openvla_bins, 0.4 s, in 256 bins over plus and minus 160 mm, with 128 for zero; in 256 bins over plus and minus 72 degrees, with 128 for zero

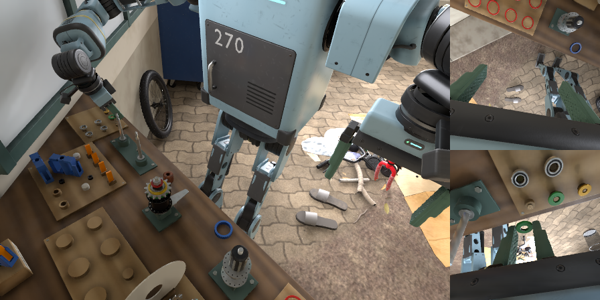R -360 -123 866, 23 51 83, -62 -58 53, 24. L 209 58 366, -8 72 69, -78 -48 40, 110. Base. Camera 1427, 8 -72 -69

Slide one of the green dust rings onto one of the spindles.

159 119 68 128 128 128 0 128 128 128 128 128 128 255 128 128 128
